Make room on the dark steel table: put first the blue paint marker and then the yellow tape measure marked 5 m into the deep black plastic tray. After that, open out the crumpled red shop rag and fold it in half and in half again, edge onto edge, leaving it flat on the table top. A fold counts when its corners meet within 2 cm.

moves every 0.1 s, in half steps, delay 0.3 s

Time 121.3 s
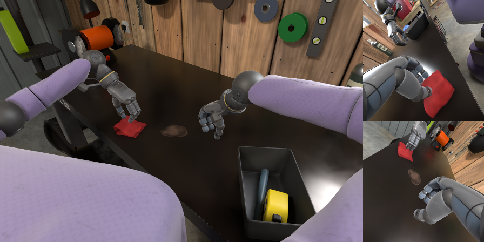C537 R517597375501600500452501588028t517518606i526562606m507562606e568539294 L448603407501600499410501543022t517478606i526441607m507441607e385570364

hold
L495496498
hold
Lt500497500i500504500m500504500
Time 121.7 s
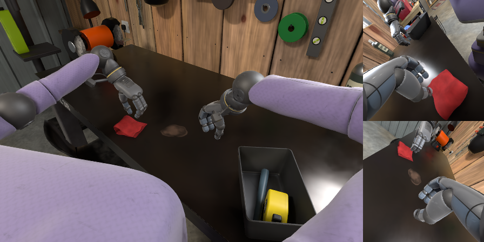C537 R518597376501600500452501588028t517518606i526562606m507562606e568539294 L453601410501600500411501545022t517478606i526441607m507441607e392566364

L488500489499496498500t500495500i500505500m500505500
L474502479499492498500i500505500m500505500
L466502474500490500500t500495500i500505500m500505500
L465502472500490500500t500496500i500505500m500505500
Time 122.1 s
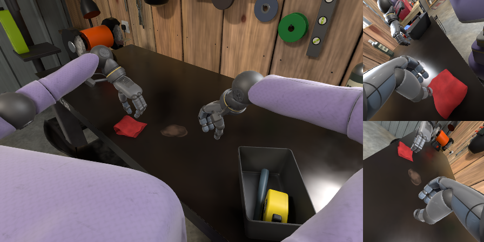C537 R518597375501600500452501588028t517518606i526562606m507562606e568539294 L453601410501600500410501544019t517477606i526443607m507443607e390567364

L468506473500490500500t500499500i500501500m500501500
L470510474500490500500t500496499i500503499m500502500
L479514482500492500500t500499500i500501500m500501500
L489520491t500495498i500504498m500503499
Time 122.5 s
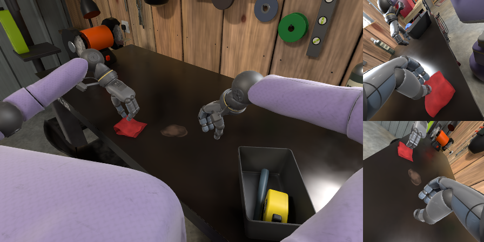C537 R517597375501600500452501588028t517518606i526562606m507562606e568539294 L446602405501600500407501538008t517472606i526449607m507449607e376574364

L495524498t501491497i500507497m500504499
L497526497t500499500i500501500m500500501
L499522496t500498499i500502499m500500501
L499520498t499504502i500497501m500497501
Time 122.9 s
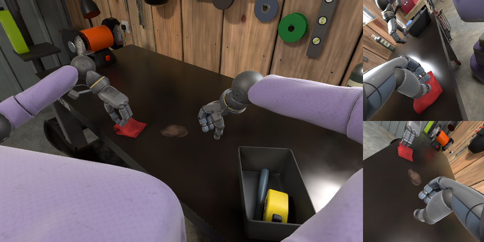C537 R517597376501600500452501588028t517518606i526562606m507562606e568539294 L443606402501600500406501533003t517469605i526451606m507451606e371578362

L499514498
hold
Lt500502501
hold
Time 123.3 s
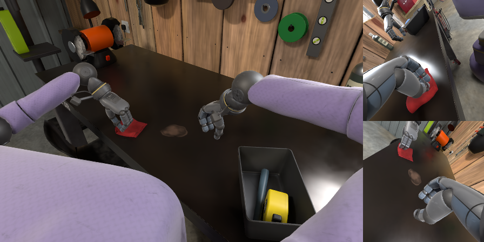C537 R517597376501600500452501588028t517518606i526562606m507562606e568539294 L442612402501600500406501533000t517467605i526451606m507451606e371581362

hold
L499498498t500501500
L499500498
L499504498t501501500
L499506496
L499506496
L497506499
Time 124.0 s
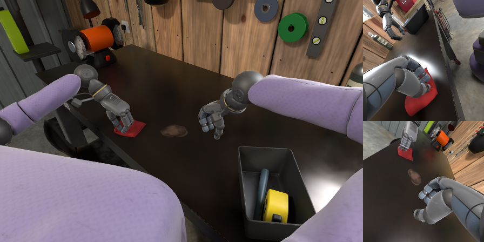C537 R517597375501600500452501588028t517518606i526562606m507562606e568539294 L443613402501600500406501533004t517469606i526450606m507450606e371581361

L497506499i500499501
hold
hold
hold
L497490497t500502500
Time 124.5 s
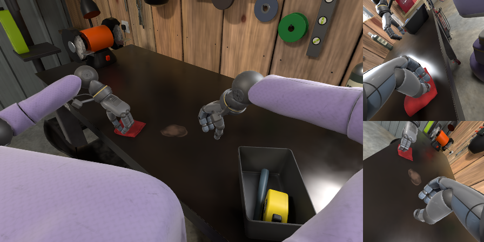C537 R517597375501600500452501588028t517518606i526562606m507562606e568539294 L443613402501600500406501533003t517469605i526451606m507451606e372581361

L497476497
L497466499499502498500
L499460498t499500500
L505462502500502500500t500499500
L513464508
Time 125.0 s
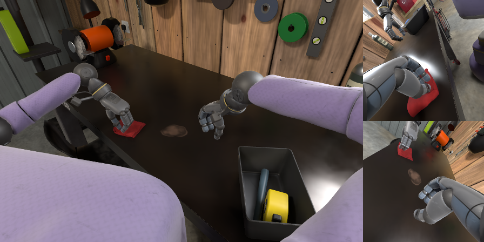C537 R517597376501600500452501588028t517518606i526562606m507562606e568540294 L442609402502600500406502534005t517471605i526450606m507450606e372580362

L526468521500502500500t500499500
L535472528
L535478528500502500500
L527484523500502500500
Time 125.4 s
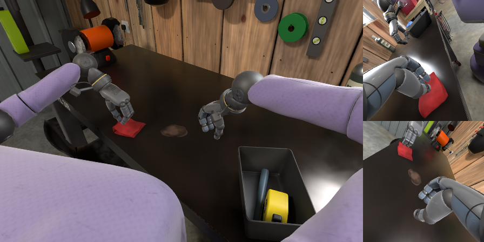C537 R517597376501600500452501588028t517518606i526562606m507562606e568539294 L445603404502600499406502535005t517470605i526450606m507450606e374576363

L515490512
L503494501500500500500
hold
hold
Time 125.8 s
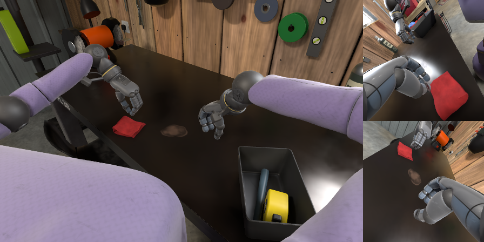C537 R518597376501600500452501588028t517518606i526562606m507562606e568539294 L452599410502600499407502536004t517470605i526450606m507450606e387568364

L496484499t500506500i500494500m500494500
L492470501t500518500i500482500m500482500
L490464501t500522500i500481500
L488464502i500483500m500486500
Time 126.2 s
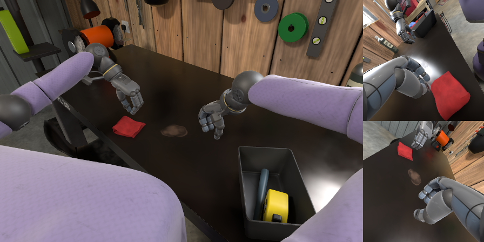C537 R517597376501600500452501588028t517518606i526562606m507562606e568539294 L452598410501600499407502536006t517471605i526449607m507449607e389567365

L490464501m500491500
L490464501
L490466501
L491472499
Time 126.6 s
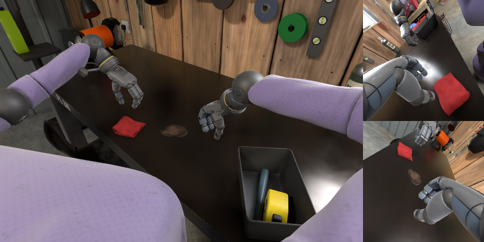C537 R517597376501600500452501588028t517518606i526562606m507562606e568539294 L450591411502600499407502536044t517490606i526431607m507431607e389563365

L493482498
hold
hold
hold
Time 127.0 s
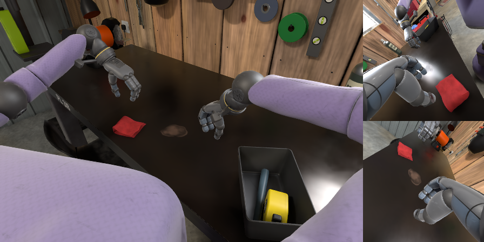C537 R518597376501600500452501588028t517518606i526562606m507562606e568539294 L448585412501600499407502536050t517492605i526427607m507427607e389559365

hold
hold
hold
hold
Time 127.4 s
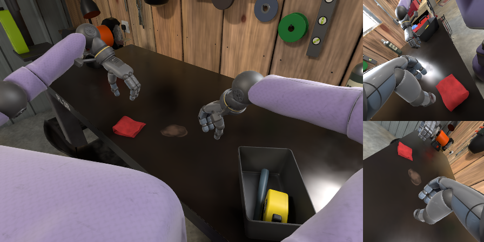C537 R517597376501600500452501588028t517518606i526562606m507562606e568539294 L448585413501600499407502536050t517493605i526427607m507427607e390559365

hold
hold
hold
hold
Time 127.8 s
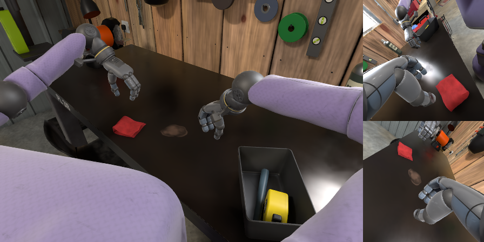C537 R517597376501600500452501588028t517518606i526562606m507562606e568539294 L448585413501600499407502536050t517493605i526427607m507427607e390559365

done
